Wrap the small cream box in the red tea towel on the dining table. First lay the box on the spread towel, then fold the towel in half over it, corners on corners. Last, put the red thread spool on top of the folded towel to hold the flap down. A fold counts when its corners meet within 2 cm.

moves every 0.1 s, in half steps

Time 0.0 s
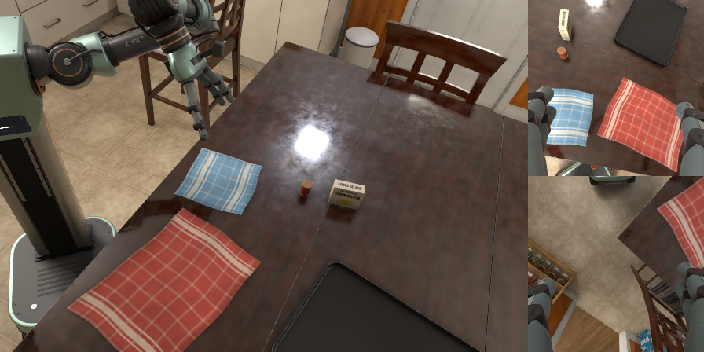C548 R398656308500600500594500534126t500425646i512574647m488574647e344619364 L494637409549583473476483404126t500575645i512426647m488426647e475631490

R495498503 L498498502
R495496503e500500498 L498494502e500496498
R495488503e500488500 L496486501e500488498
R495474503e500474502 L495474503e500478498
R493464505e500468500 L495462503e500468498
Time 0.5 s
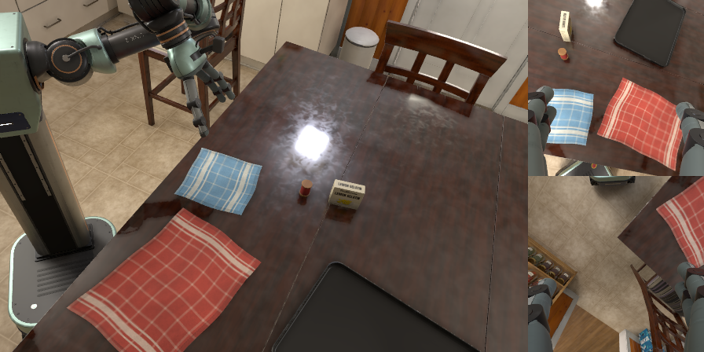C548 R398653308500600500594500534126t500425646i512574647m488574647e344617364 L494634409549583473476483404126t500575645i512426647m488426647e475628490

R493454503e501466496 L498452502e495448505
R495446503e503472492 L496444501e483424516
R495442503e503472492 L496438501e477412519
R493446503e503462496 L496444501e491434509
R493452503e500458498 L496450501e500452500
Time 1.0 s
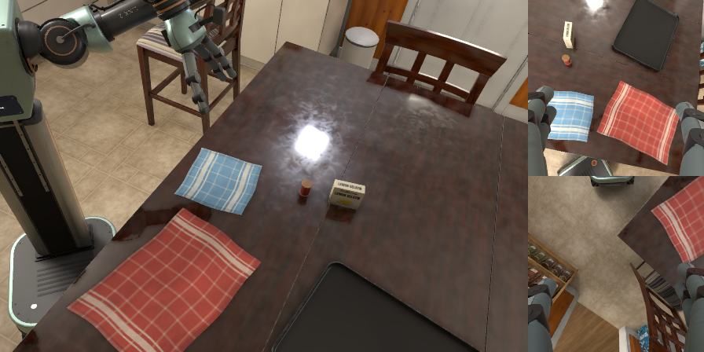C548 R397639308500600500594500534126t500425646i512574647m488574647e345607363 L494620409549583474477483404126t500575645i512426647m488426647e472611493

R497454504e500456500 L498454500e503458496
R497450504e500454500 L500450502e498448502
R495452503e500454500 L498450502e498452500
R493452503e500452500 L495450503e500454498
R493454503e500452500 L493452503e505462495
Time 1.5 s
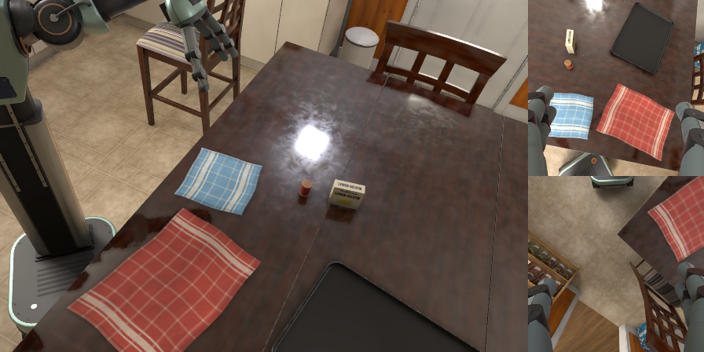C548 R397627308500600500594500534126t500425646i512574647m488574647e345595363 L494607409549583474477483404126t500575645i512426647m488426647e472598493

R495452503e500454500 L496452501e503458496
R495450503e500454500 L498450502e500454498
R495450503e500456500 L498450502e498448502
R495452503e500456500 L496452501e500454500
R495454503e500456500 L496452501e500454498
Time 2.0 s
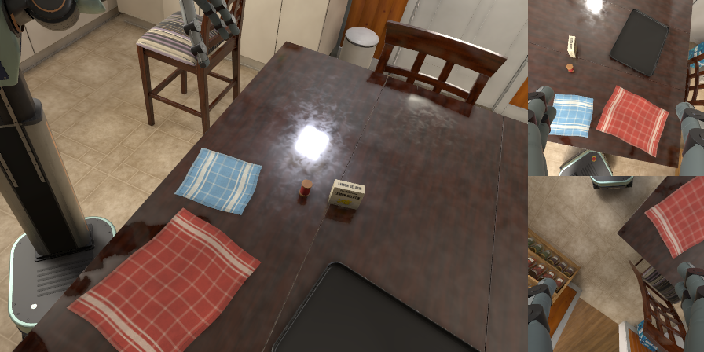C548 R398614308500600500594500534126t500425646i512574647m488574647e345583363 L494595408549583474476483404126t500575645i512426647m488426647e472586493

R495458503e500450502 L496454501e509468491
R495466503e499438508 L498464502e524496477
R495476503e497452506 L498476502e519504481
R495488503 Le507500491
hold
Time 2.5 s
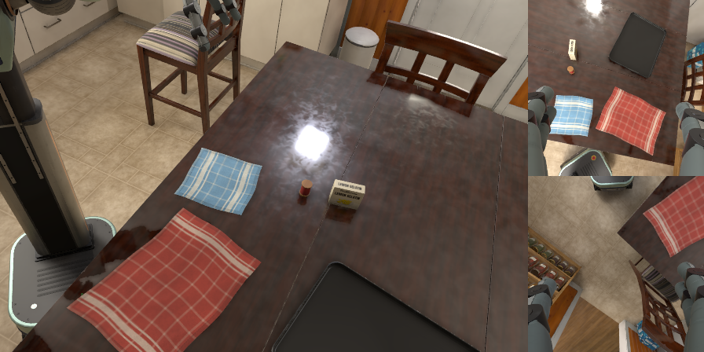C548 R398608308500600500594500534126t500425646i512574647m488574647e345572364 L494589408549583473476483404126t500575645i512426647m488426647e475583490

L495496503
hold
hold
hold
L496498501
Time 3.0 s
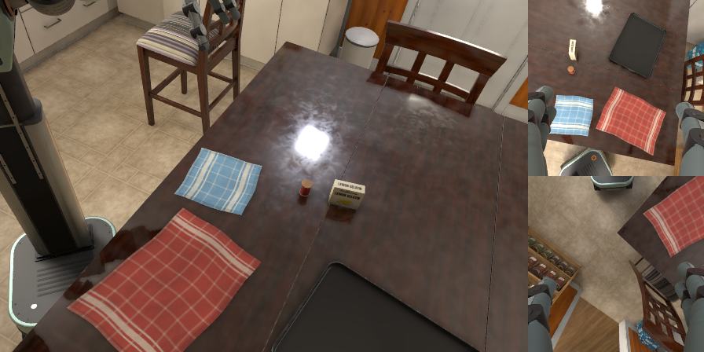C548 R397608308500600500594500534126t500425646i512574647m488574647e345573363 L494589409549583473476483404126t500575645i512426647m488426647e475583491

L496502497497498504500
L493508493495496509500
L492512487494496515500
L491516480491494521500
L489522478490490527500
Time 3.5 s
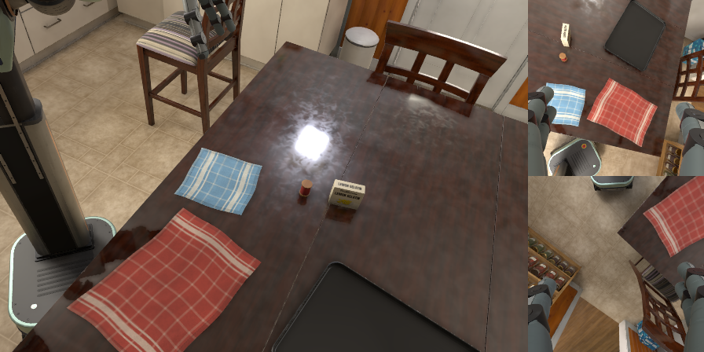C548 R398608308500600500594500534126t500425646i512574647m488574647e345573363 L493592405540587470483475405126t500575645i512426647m488426647e476583489

L486526472487486532500
L485528467486482538500
L481530465485480544500
L480532460484476550500
L480532456483470554500
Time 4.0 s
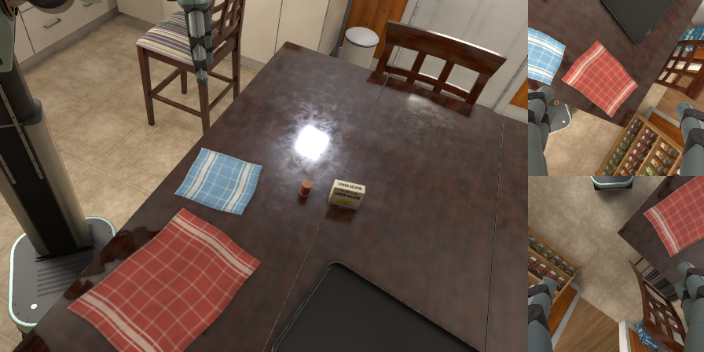C548 R398608308500600500594500534126t500425646i512574647m488574647e345573363 L489601395510592463514462409126t500575645i512426647m488426647e478586486

L481532454484464562500
L483528455488460567500
L485526451489454571500
L492522450492450576500
L498522449495444584500
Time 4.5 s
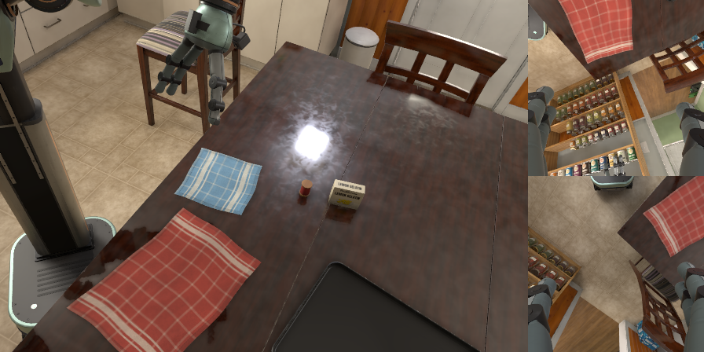C548 R398608308500600500594500534126t500425646i512574647m488574647e345573363 L485608381471581450568480429126t500575645i512426647m488426647e480591481

L510520451498440589500
L524520451502436593500e509544483
L540520454505432596500e506536487
Re499494506 L559524459509430599500e503534492
L574530467510428603500e503540492
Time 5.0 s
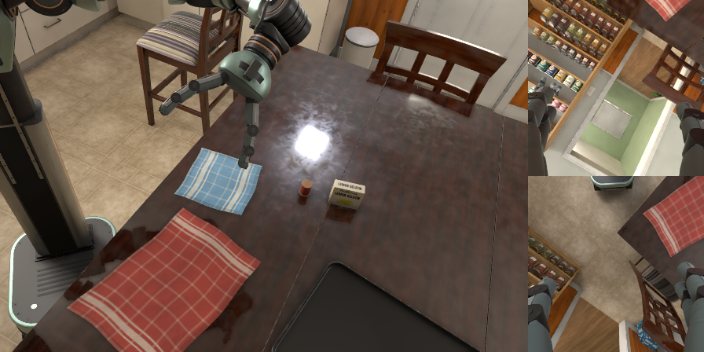C548 R398608308500600500594500534126t500425646i512574647m488574647e344572364 L496614367451547426582554480126t500575645i512426647m488426647e482600478

L592536478512426605500e501542494
L611548489511424609500e498544498
L627560506511424609500
L640572522507422610500
L651572534502418606500
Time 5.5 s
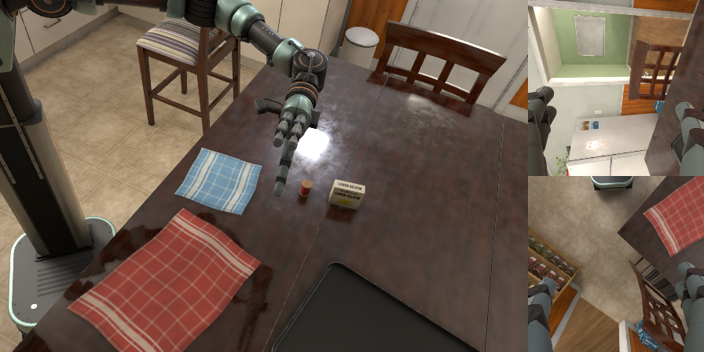C548 R398608308500600500594500534126t500425646i512574647m488574647e345572363 L530629367481516403497598517126t500575645i512426647m488426647e482610477

L640560534494422590500
L625546532488426575500
L607538531486430563500
L595540537487434557500
L588548548487436555500
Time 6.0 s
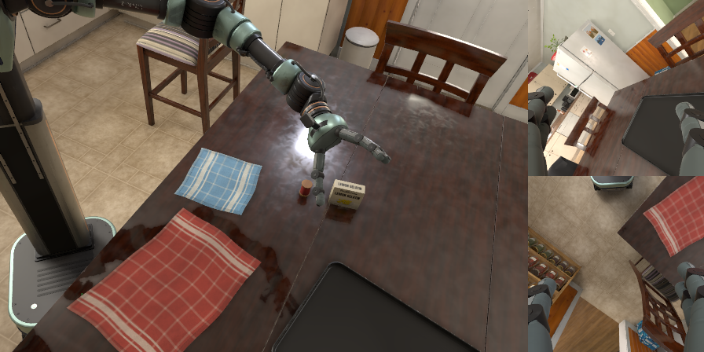C548 R398608308500600500594500534126t500425646i512574647m488574647e345572363 L563642376536511407436575484126t500575645i512426647m488426647e480618479

L578556557488438553500
L570566568486440552500
L557572574486442550500
L547576578488444549500
L532576578489446545500
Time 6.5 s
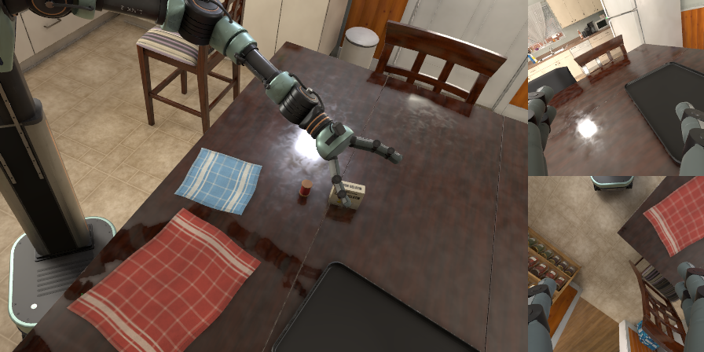C548 R398608308500600500594500534126t500425646i512574647m488574647e345572363 L581662395570527434429538440126t500575645i512426647m488426647e478623480

L522576578489448543500
L512572577492452539500
L502572577492454537500
L495568574493456533500
L488560565495462530500
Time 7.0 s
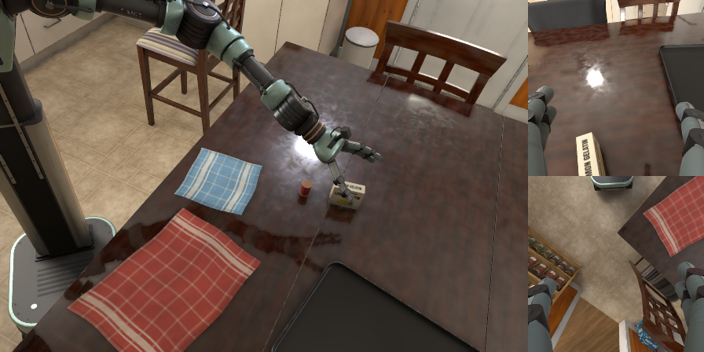C548 R398608308500600500594500534126t500425646i512574647m488574647e345572363 L584682415580548463452511413126t500575645i512426647m488426647e477627481

L485556560496464528500
L482548552496468524500
L481540546497474520500
L482532538500478516500
L485524530500482512500
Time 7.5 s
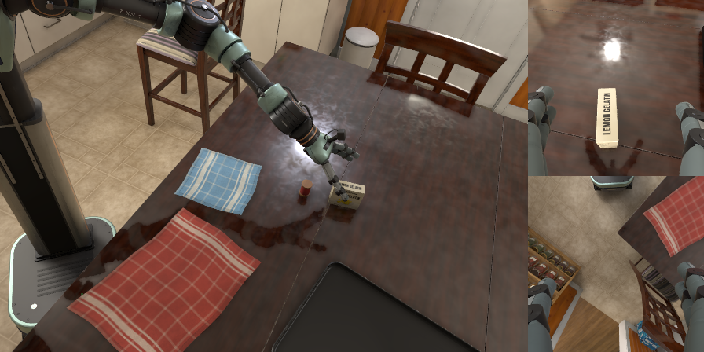C548 R398608308500600500594500534126t500425646i512574647m488574647e345572363 L581695427576562480474501403126t500575645i512426647m488426647e476629482

L486518522498486510500
L489508517499492506500
L493502509
hold
hold
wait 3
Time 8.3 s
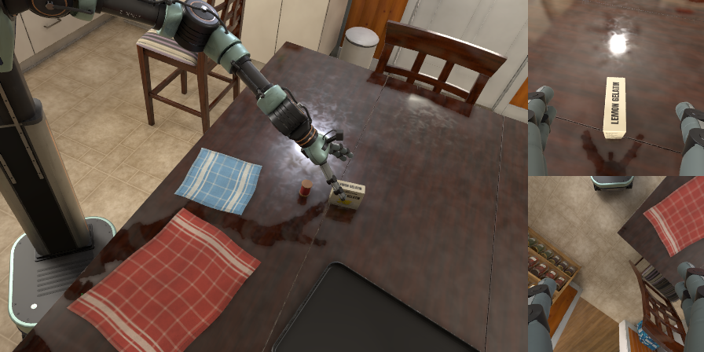C548 R398608308500600500594500534126t500425646i512574647m488574647e345572363 L580698429575564484479500402126t500575645i512426647m488426647e476629482

L493492503
L491492505
L491492505
L493494503
hold
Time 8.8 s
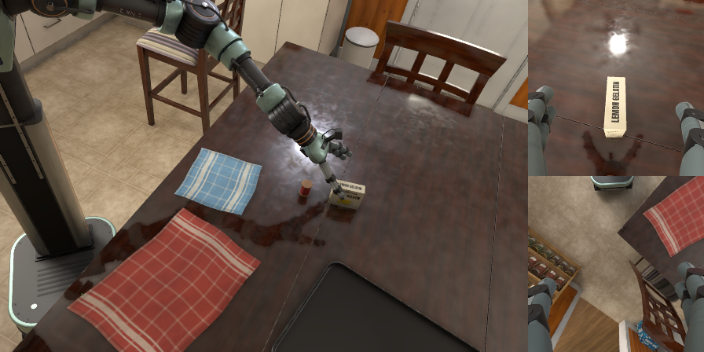C548 R398608308500600500594500534126t500425646i512574647m488574647e345572363 L579697429575564484479500402126t500575645i512426647m488426647e476627483

hold
L504520503500498500500t500493500i500507500m500507500
L512542500t500488500i500512500m500512500
L513556496t500488500i500512500m500512500
L513550496t500490500i500511500m500511500
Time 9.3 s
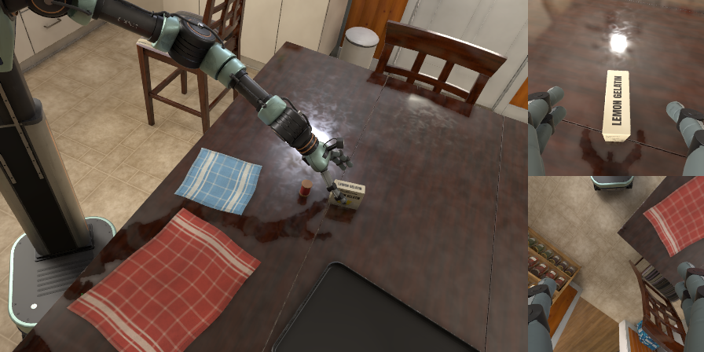C548 R398608308500600500594500534126t500425646i512574647m488574647e345572363 L582706429575565484480500402108t500563646i512438647m488438647e473638476

L510546498t500493500i500511500m500511500
L508534499t500495500i500511500m500511500
L502520500t500495500i500511500m500511500
R493498507 Lt500494500i500511500m500511500
Lt500493500i500511500m500511500
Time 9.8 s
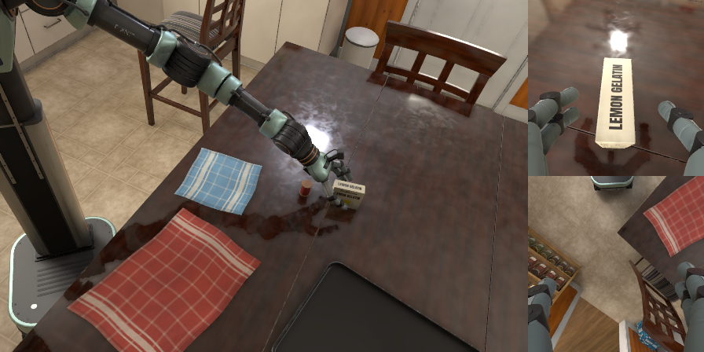C548 R398608308500600500594500534126t500425646i512574647m488574647e344572363 L584713428575564484479500402084t500554646i512454647m488454647e472645466

Lt500492500i500511500m500511500
Lt500491500i500512500m500512500
Lt500491500i500512500m500512500
Lt500491500i500512500m500512500
Lt500492500i500512500m500512500
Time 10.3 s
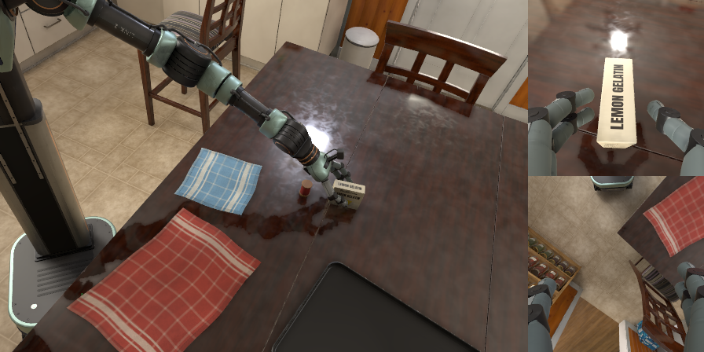C548 R398608308500600500594500534126t500425646i512574647m488574647e345572363 L584713428575564484480500402055t500542646i512470647m488470647e472645466

Lt500489500i500513500m500513500
Lt500488500i500512500m500512500
Lt500488500i500506500m500506500
L496496501t500487499i500505499m500505499
Lt500487499
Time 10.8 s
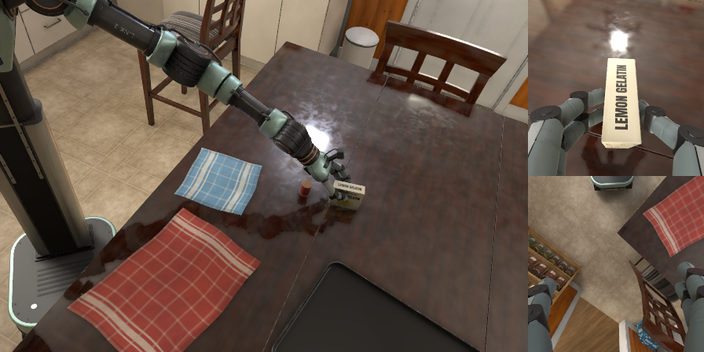C548 R398608308500600500594500534126t500425646i512574647m488574647e345572363 L584713428575564484480500402027t500526646i512482647m488482647e472645466

Lt500497499i500505499m500505499
Lt500494497i500509497m500509497
Lt500490496i500514496m500513496
Lt500488496i500512496
Lt500487496
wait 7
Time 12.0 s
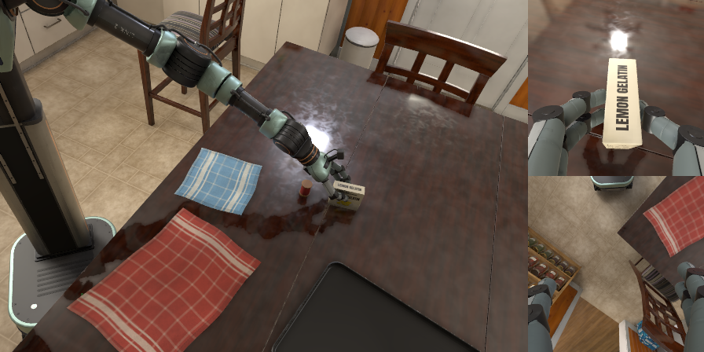C548 R398608308500600500594500534126t500425646i512574647m488574647e345572363 L584713428575564484480500402025t500526645i512484646m488484646e472645466

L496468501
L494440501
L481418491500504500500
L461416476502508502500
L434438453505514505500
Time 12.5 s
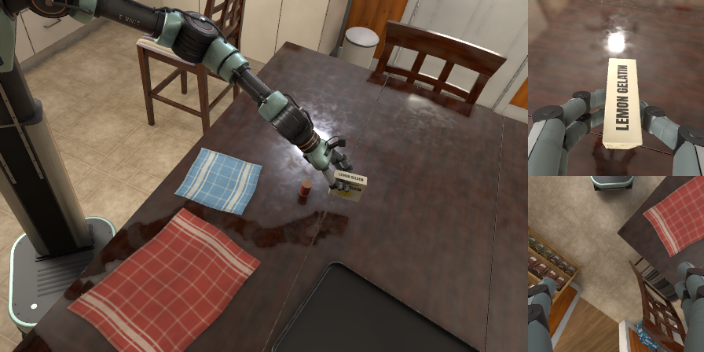C548 R398608308500600500594500534126t500425646i512574647m488574647e345572363 L580698425574565483476501403025t500526645i512484646m488484646e475635478

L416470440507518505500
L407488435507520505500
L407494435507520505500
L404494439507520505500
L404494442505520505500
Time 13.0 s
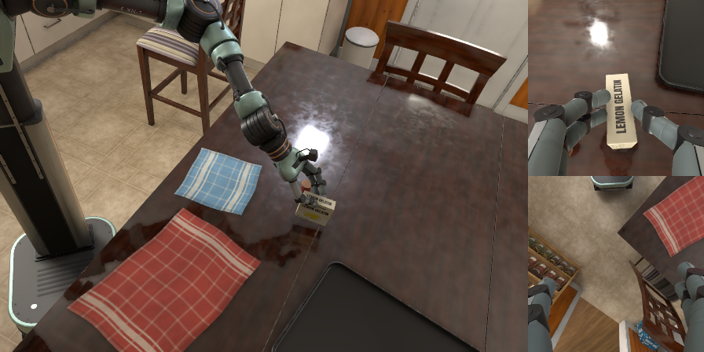C548 R398608308500600500594500534126t500425646i512574647m488574647e344572363 L557696407567570475459506409013t500519644i512490645m488489645e477624483

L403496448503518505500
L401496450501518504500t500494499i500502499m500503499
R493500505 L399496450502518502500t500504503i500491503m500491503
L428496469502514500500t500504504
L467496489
